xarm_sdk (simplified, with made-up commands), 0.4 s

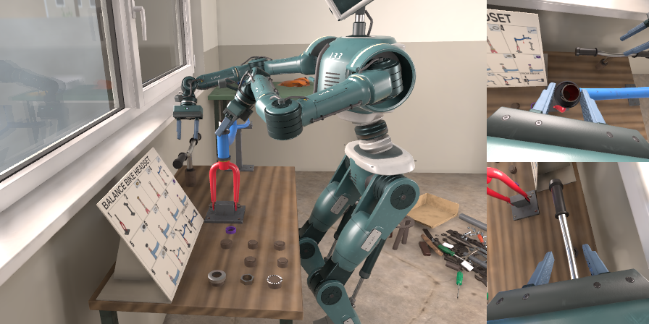R 577 -314 210, 10 45 -89, 97 -23 -1, 56. L 459 -33 305, 53 -27 -80, -45 -89 1, 47. Base. Camera 562 1264 662, -12 -93 -34, -99 14 -2
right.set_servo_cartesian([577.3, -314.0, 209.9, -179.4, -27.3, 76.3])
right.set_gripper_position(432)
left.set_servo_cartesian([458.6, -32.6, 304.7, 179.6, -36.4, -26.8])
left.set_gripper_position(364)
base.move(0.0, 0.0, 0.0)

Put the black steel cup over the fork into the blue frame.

right.set_servo_cartesian([577.6, -313.7, 209.6, -179.4, -27.3, 76.3])
left.set_servo_cartesian([457.9, -32.3, 289.7, 179.5, -35.7, -26.8])
left.set_gripper_position(287)
